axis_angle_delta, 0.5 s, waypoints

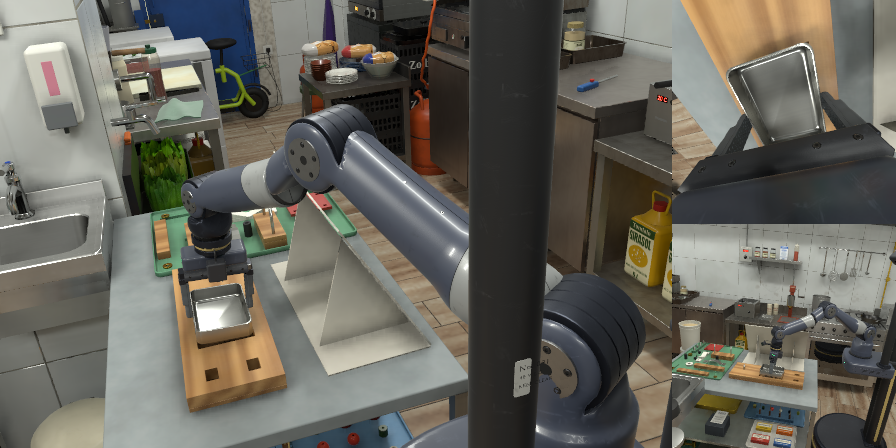R 631 332 930, 5 7 -100, -1 -100 -7, 99. Base. Camera -397 360 1556, 87 -22 -43, -29 -95 -8

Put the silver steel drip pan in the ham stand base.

position: -0.3 -0.2 -0.3; rotation: -0.73 0.67 -0.10 1.7; gripper: 9.2
base: 0.0 0.0 0.0
